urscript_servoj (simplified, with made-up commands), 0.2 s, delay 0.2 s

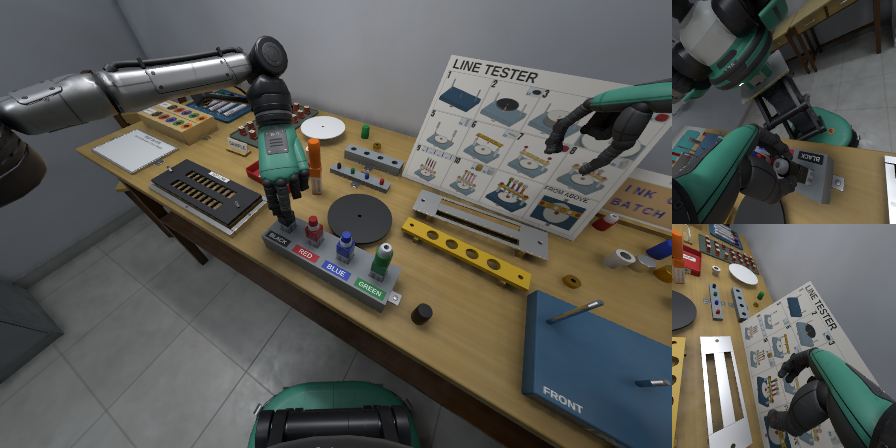R joints 96 93 -70 108 93 -68 4, 492 -423 199, 0 0 -100, 98 20 0, 47, tips 15 16 125, 24 77 125, 6 78 125, -9 41 66, -21 39 60. L joints 107 26 -97 76 129 -105 -117, 469 88 117, -1 -1 -100, 98 18 -1, 20, tips 15 -30 124, 24 -64 126, 6 -65 125, -10 -43 56, -22 -42 51. Torso joints 188. Base. Camera 168 -3 427, 63 -2 -78, -3 -100 1
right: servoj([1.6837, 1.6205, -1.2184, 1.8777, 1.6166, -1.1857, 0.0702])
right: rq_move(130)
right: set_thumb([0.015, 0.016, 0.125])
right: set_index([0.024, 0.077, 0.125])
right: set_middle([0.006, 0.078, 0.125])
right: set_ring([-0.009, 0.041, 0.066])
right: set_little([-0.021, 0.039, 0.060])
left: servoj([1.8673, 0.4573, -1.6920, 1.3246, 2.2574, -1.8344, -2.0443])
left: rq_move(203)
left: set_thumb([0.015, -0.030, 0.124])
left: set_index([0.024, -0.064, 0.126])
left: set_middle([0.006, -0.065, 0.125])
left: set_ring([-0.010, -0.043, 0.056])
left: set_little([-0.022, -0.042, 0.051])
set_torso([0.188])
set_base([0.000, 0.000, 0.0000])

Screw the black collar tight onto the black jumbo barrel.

right: rq_move(131)
right: set_thumb([0.015, 0.015, 0.125])
right: set_middle([0.006, 0.077, 0.125])
right: set_ring([-0.009, 0.041, 0.067])
left: servoj([1.8694, 0.4433, -1.6941, 1.3168, 2.2448, -1.8524, -2.0623])
left: rq_move(241)
left: set_thumb([0.016, -0.044, 0.121])
left: set_index([0.023, -0.057, 0.124])
left: set_middle([0.006, -0.059, 0.123])
left: set_ring([-0.010, -0.044, 0.055])
left: set_little([-0.021, -0.042, 0.051])
